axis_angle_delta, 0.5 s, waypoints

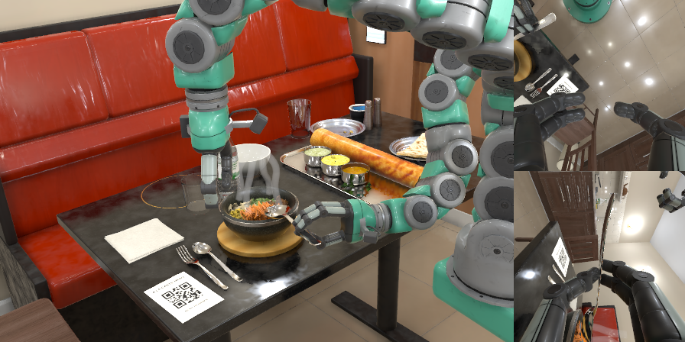R 343 437 148, 31 95 4, -4 -3 100, 0, tips 0 -6 144, 12 8 146, -12 6 146. L 238 661 330, 1 0 -100, -83 56 -1, 36, tips 0 27 129, 12 -26 131, -12 -26 130. Camera -463 977 711, 80 -44 -41, -51 -86 -7

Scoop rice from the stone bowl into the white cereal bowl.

right position: 1.0 0.5 -0.6; rotation: 0.89 -0.21 -0.40 5.3; thumb: 0.0 2.1 -1.2; index: 0.0 -2.3 -1.2; middle: 0.0 -2.0 -1.1
left position: -9.4 4.1 0.0; rotation: -0.03 0.03 1.00 7.3; index: 0.0 0.0 0.0; middle: 0.0 0.0 0.0
